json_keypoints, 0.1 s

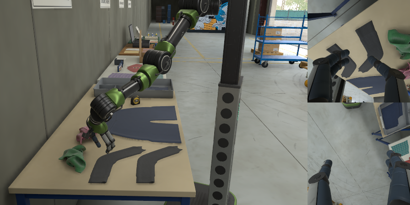R 95 -880 1630, 0 0 -100, 100 0 0, 126, tips 0 -75 146, 12 74 147, -12 74 147. L 325 721 987, -7 -25 -97, 97 -26 0, 44, tips 0 31 145, 12 -30 147, -12 -30 147. Base. Camera -242 1648 1556, 33 -89 -32, -94 -35 2
{"right": {"points": [95.2, -880.2, 1750.3, 21.9, -880.4, 1630.5, 168.0, -880.2, 1630.2], "thumb": [0.0, -74.9, 145.6], "index": [11.5, 73.6, 146.7], "middle": [-11.5, 73.6, 146.7]}, "left": {"points": [333.7, 751.1, 1103.3, 356.0, 712.8, 987.3, 294.2, 729.3, 987.6], "thumb": [0.0, 31.1, 145.2], "index": [11.5, -30.0, 146.5], "middle": [-11.5, -30.0, 146.5]}, "base": [0.0, 0.0, 0.000]}

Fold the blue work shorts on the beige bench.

{"right": {"points": [97.6, -881.8, 1747.7, 24.2, -881.9, 1627.9, 170.3, -881.8, 1627.6]}, "left": {"points": [334.0, 751.0, 1103.4, 356.3, 712.7, 987.4, 294.3, 729.3, 987.8], "thumb": [0.0, 31.3, 145.2], "index": [11.5, -30.3, 146.6], "middle": [-11.5, -30.3, 146.6]}, "base": [-0.1, 0.0, 0.000]}
